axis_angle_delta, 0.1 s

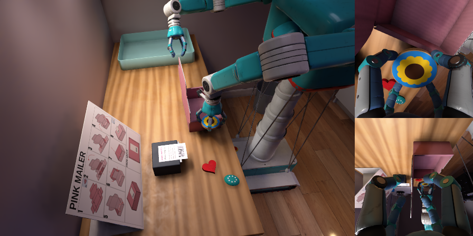R 547 -176 236, -3 64 -77, -73 51 45, 49, tips 0 -31 124, 32 0 123, 0 32 124, -32 0 123. L 444 181 106, -1 1 -100, -32 -95 0, 74, tips 0 47 123, 45 0 123, 0 -41 123, -42 0 123. Base. Camera 605 751 795, -2 -66 -75, -99 9 -6

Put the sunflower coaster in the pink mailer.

right position: 0.0 0.0 0.0; gripper: 5.0; thumb: 0.0 0.0 0.0; index: 0.0 0.0 0.0; middle: 0.0 0.0 0.0; ring: 0.0 0.0 0.0
left position: 0.8 -5.7 0.0; rotation: -0.02 -0.02 -1.00 6.8; gripper: 5.9; thumb: 0.0 -0.9 -0.1; index: -1.8 0.2 -0.3; middle: 0.0 1.7 -0.4; ring: 1.8 0.2 -0.3
base: 0.0 0.0 0.0
